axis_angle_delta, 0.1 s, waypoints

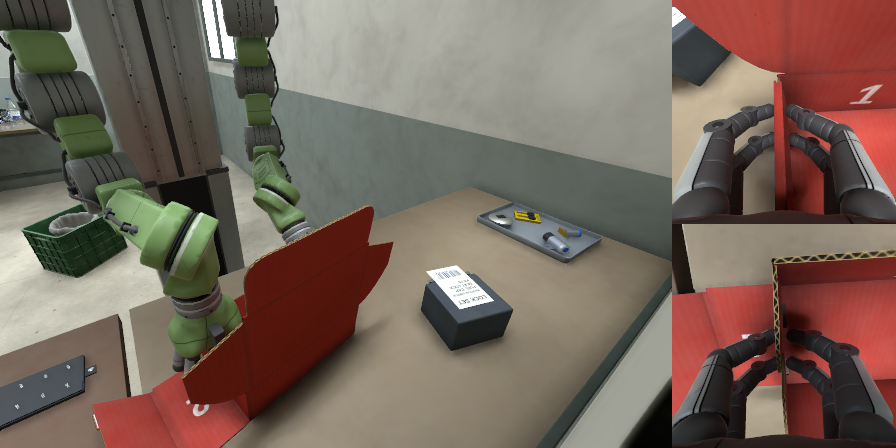R 527 -117 33, -1 1 -100, -11 99 1, 8, tips 18 -13 144, 18 11 143, -18 9 143, -18 -11 143. L 542 114 47, 73 8 -68, 8 -100 -4, 10, tips 18 9 146, 18 -17 145, -18 -14 144, -18 13 143. Base. Camera 887 -161 488, -69 53 -50, 61 80 1

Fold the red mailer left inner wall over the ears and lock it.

right position: 0.7 -0.1 0.1; rotation: 0.04 -0.27 0.96 1.6; gripper: 2.2; thumb: 0.0 -0.7 0.2; index: 0.0 0.9 0.3; middle: 0.0 1.0 0.4; ring: 0.0 -0.8 0.3
left position: -0.1 -0.1 0.1; rotation: -0.04 -0.10 0.99 4.9; gripper: 1.0; thumb: 0.0 -0.1 0.0; index: 0.0 -0.1 0.0; middle: 0.0 0.1 0.0; ring: 0.0 0.0 0.0
base: 0.0 0.0 0.0
